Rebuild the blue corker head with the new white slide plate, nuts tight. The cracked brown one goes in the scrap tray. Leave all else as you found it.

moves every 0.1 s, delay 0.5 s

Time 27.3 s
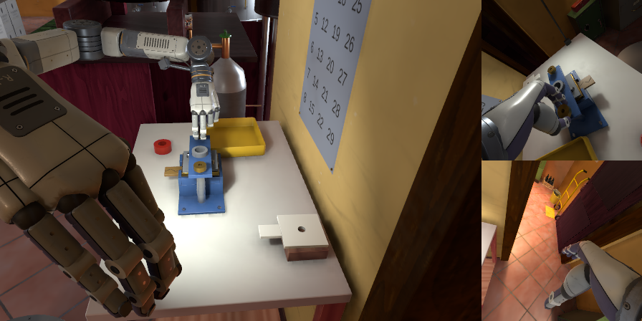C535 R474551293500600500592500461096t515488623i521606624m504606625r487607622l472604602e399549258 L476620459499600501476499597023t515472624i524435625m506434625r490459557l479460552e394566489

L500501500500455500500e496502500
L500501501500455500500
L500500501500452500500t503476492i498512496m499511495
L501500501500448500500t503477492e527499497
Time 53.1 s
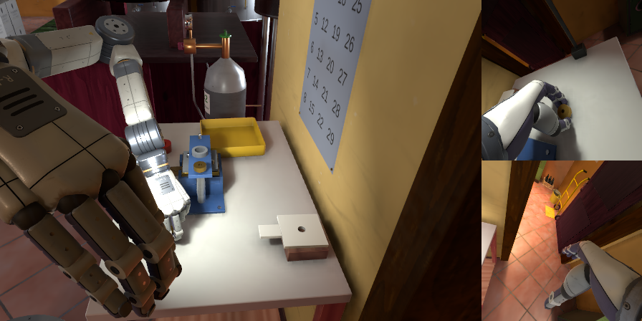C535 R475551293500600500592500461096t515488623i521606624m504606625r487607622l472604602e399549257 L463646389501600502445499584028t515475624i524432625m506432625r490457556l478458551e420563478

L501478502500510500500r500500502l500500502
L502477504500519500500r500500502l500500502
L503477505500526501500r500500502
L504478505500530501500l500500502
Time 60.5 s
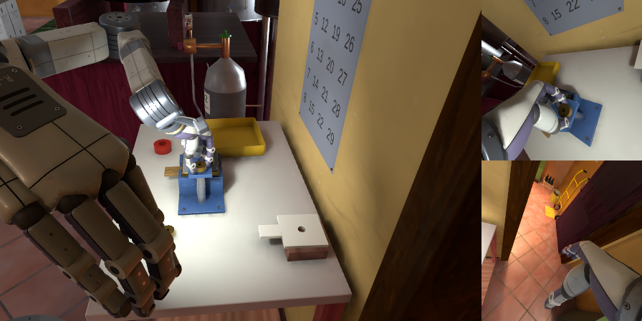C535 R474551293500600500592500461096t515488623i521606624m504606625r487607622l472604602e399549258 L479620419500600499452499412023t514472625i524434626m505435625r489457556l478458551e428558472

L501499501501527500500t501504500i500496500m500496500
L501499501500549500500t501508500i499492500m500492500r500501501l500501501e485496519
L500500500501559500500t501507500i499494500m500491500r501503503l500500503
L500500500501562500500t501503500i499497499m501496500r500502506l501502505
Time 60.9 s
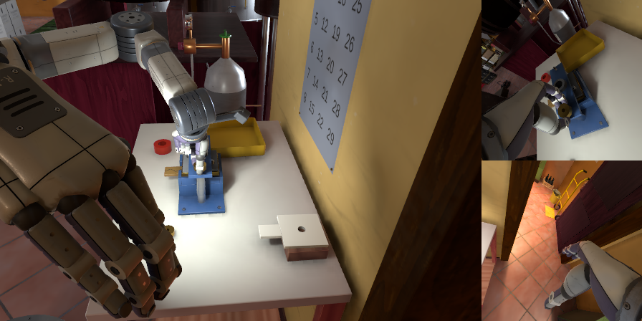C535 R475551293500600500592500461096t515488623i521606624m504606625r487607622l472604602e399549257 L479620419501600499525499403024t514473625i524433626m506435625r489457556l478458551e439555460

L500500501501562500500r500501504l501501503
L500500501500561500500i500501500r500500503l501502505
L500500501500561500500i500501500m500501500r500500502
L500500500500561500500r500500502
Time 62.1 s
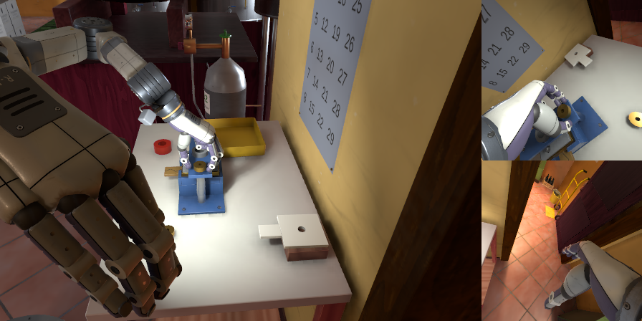C535 R475551293500600500592500461096t515488623i521606624m504606625r487607622l472604602e399549257 L480620419499600501401499513038t515480625i523427625m506427625r490460564l478461559e405564486

L501500500500549500500
L500500499500553500500
L500500499499557500500
L500500499499560500500
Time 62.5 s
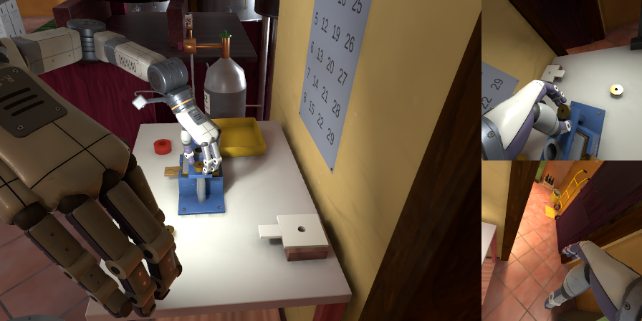C535 R475551293500600500592500461096t515488623i521606624m504606625r487607622l472604602e399549257 L480620419500600500427500568038t515480625i523427625m506427625r490460566l478461560e400565488

L500499499500561500500e547486467
L500500499500561500500
L500499500501562500500
L500501500501562501500e538488461
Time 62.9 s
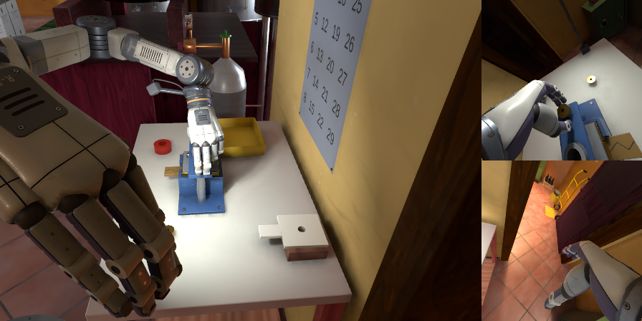C535 R475551293500600500592500461096t515488623i521606624m504606625r487607622l472604602e399549257 L480620419500600501484499599038t515480625i523427625m506427625r490460566l478461560e408563485

L500500500501562500500
L500500501501562500500e527488466
L500500500501563500500
L500500500501554500500t500494500i500505500m500505500
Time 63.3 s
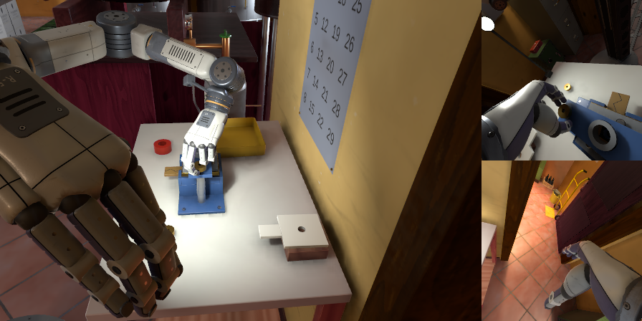C535 R475551293500600500592500461096t515488623i521606624m504606625r487607622l472604602e399549258 L480620419501600499560500580038t515480625i523427625m506427625r490460566l478461560e425558474

L500500500501533500500e508496488
Lt500494500i500505500m500505500
Lt500495500i500505500m500505500
Lt500499500i500505500m500505500
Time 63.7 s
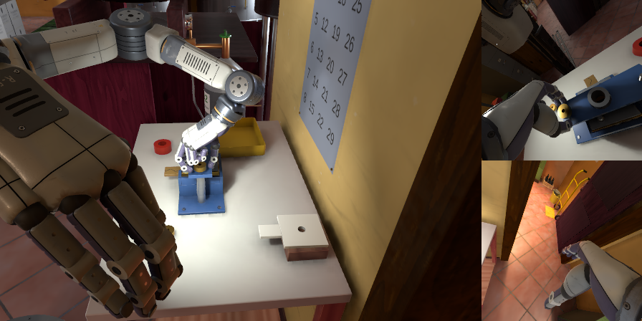C535 R475551293500600500592500461096t515488623i521606624m504606625r487607622l472604602e399549258 L480620419500600499599500511038t515480625i523427625m506427625r490460566l478461560e438554461

Lt501489497i500505498m500504498r500500499l501500499
Lt503477492i499509497m500509496r500500497l501500497
Lt504468487i498513495m499512494
Lt504467487i498515495m499514494r500500497
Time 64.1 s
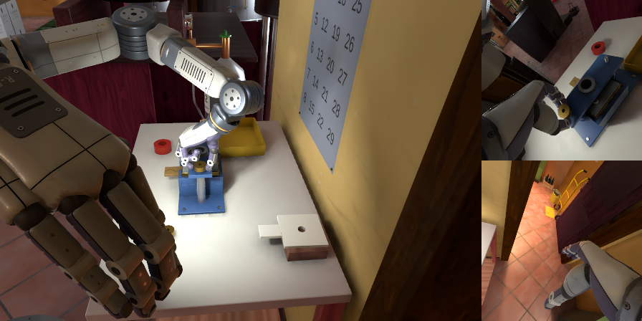C535 R475551293500600500592500461096t515488623i521606624m504606625r487607622l472604602e399549258 L480620419500600500596500472028t515475625i524432626m506432625r490460566l478461560e442552455

L499500501500492500500t504466485i497517494m499516493r500500497l501500497
L499500500500471500500t504466485
L499500500500451500500r500500497e489505517
L499500500500440500500t503468487i498516495m500515494r500499497l500500498
L499500500500437500500t503469487i498515495m500514494l500500498
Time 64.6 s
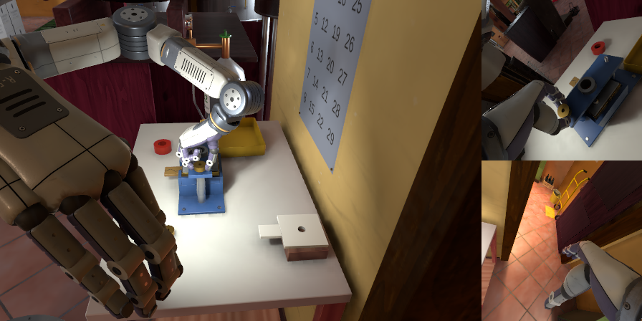C535 R475551293500600500592500461096t515488623i521606624m504606625r487607622l472604602e399549257 L480620419500600500596500473023t515471624i524434625m506434625r490460563l479461557e442552455

L499500500500437500500t503471488i498514495m500513494r500499498e467507537
L499500500500437500500t503472489i498513496m499513495r500499498l500499498
L499500500499438500500t503473490i498512496m499512495
L500500500499438499500
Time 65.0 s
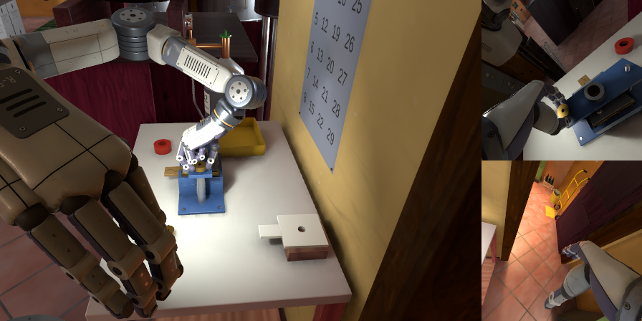C535 R475551293500600500592500461096t515488623i521606624m504606625r487607622l472604602e399549257 L480620419500600500599500514022t515471624i523434625m506434625r490460560l479461554e440553458

L500500500499437499500r499499499l500499499
L500500499500439499500
L500500499499443500500t504472489i498513496m500513495r499498499
L501500499499447500500e465514515
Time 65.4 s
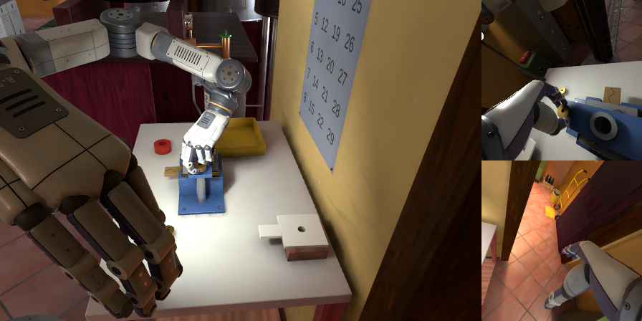C535 R475551293500600500592500461096t515488623i521606624m504606625r487607622l472604602e399549257 L480620419500600501558499582022t514472624i524435625m506434624r490459557l479460552e429556471

L501500499499450500500t504470489i498514496l500499500
L501500499500452500500
L500500499500454500500
L501500499500455500500t504471489i498513496
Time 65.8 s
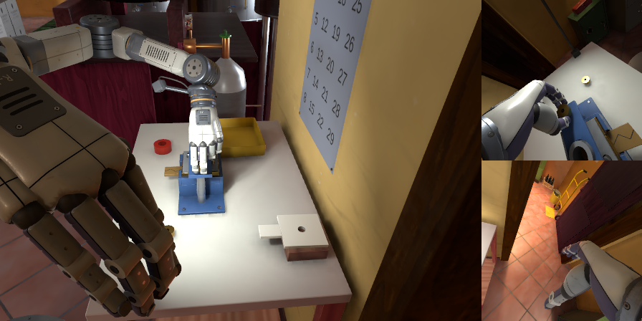C535 R474551293500600500592500461096t515488623i521606624m504606625r487607622l472604602e399549257 L480620419500600501480499598023t514472624i524435625m506434624r490458556l478459551e411562483

L501500500500454500500
L501500500500452500500t504473490i498512496m499512495
L501500500501448500500
L501500500501444500500
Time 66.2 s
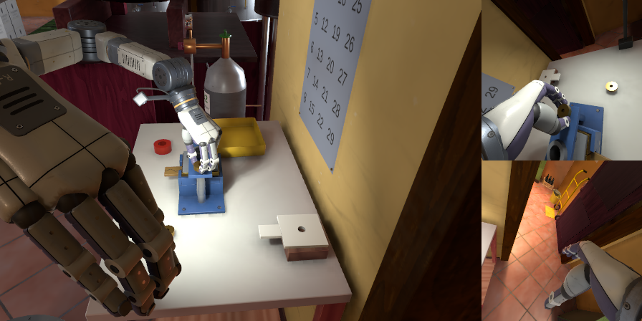C535 R474551293500600500592500461096t515488623i521606624m504606625r487607622l472604602e399549258 L480620419500600500425500566023t514472624i524435625m507434624r490457556l478458551e400566488

Re500499500 L501500500501440500500e552482472
L501500500501438500500
L501500501501437501500
L501500501501437501500e549483458
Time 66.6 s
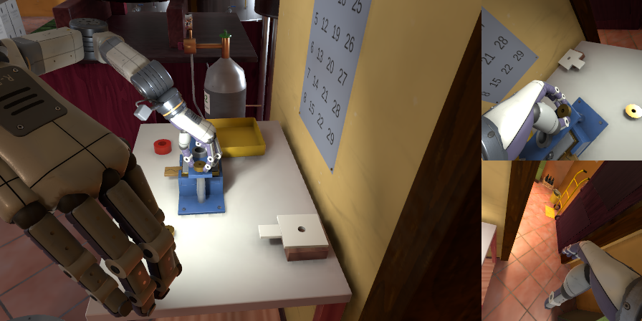C535 R475551293500600500592500461096t515488623i521606624m504606625r487607622l472604602e399549258 L480620419500600499401500511023t514472624i524435625m506434625r490457556l478458551e402565487

L501500501501437501500t505472490m500513495
L501500501502437502500
L500500501501437502500e529496465
L500500501501446502500t503482495i499508498m500508497e520491473
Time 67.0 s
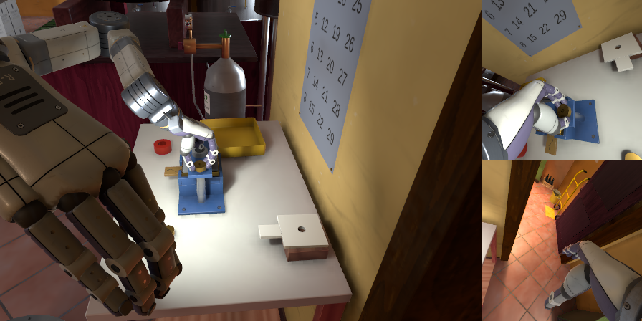C535 R475551293500600500592500461096t515488623i521606624m504606625r487607622l472604602e399549258 L480620419501600499421500438023t514472624i524435625m506434624r489457556l478458551e419559479

L500500501501468501500t500497500i500501500m500502500
L500500501501495501500t500502500i500498500m500498500
L500500501500527501500t501503500i500496500m500496500
L499500501500549501500t501507500i500493500m500494500r500501501l500501501
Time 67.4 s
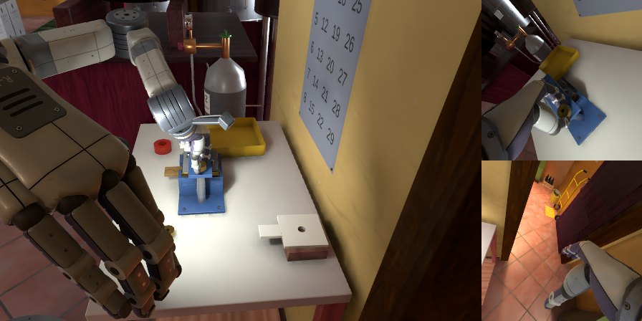C535 R474551293500600500592500461096t515488623i521606624m504606625r487607622l472604602e399549258 L480620419501600499492499400023t514472624i524435625m506434624r489457556l478458551e435555464

L499500500500559501500t501506499m500494500r500501502l500500503e477500528
L499500500500561500500i500497500m500498500r500502506l500501504
L500500500500561500500t501501500r500501504l501502506
L499500500500562500500r501503504
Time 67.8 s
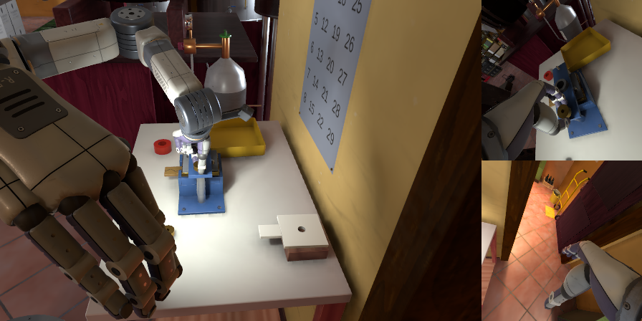C535 R475551293500600500592500461096t515488623i521606624m504606625r487607622l472604602e399549258 L480619419501600500524500403027t513474625i524433625m506432625r490457556l478458551e440553458

L500500500500562500500r501502504l501501502
L500500501500560499500t500499500l501500502
L500500501500558499500r500500502
L500500501500556499500r500499501
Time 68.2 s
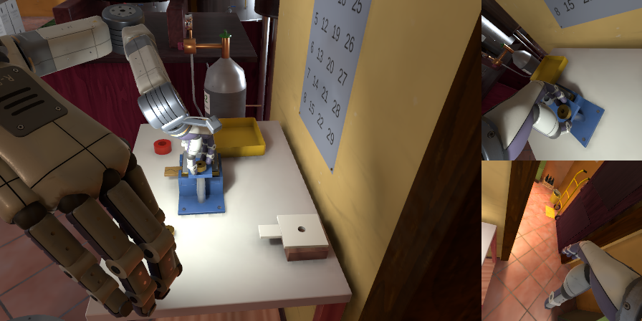C535 R475551293500600500592500461096t515488623i521606624m504606625r487607622l472604602e399549258 L480620419500600499450499414038t514480624i524428625m506427625r490459560l478459554e432553467

L501500501499552500500r499499501l500500501
L501500501499548500500
L501500501499545500500r500499501
L501500501499545500500
